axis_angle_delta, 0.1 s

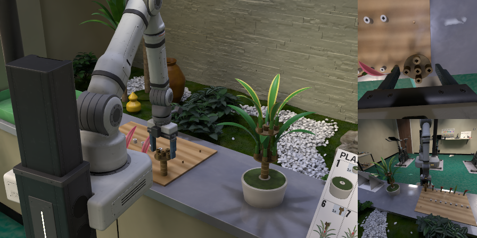R 457 28 110, -1 0 -100, -19 -98 0, 85. Base. Camera -988 -831 999, 80 44 -41, 47 -88 -2

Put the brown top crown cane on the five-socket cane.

position: 0.0 0.0 0.0; gripper: 4.5
base: 0.0 0.0 0.0
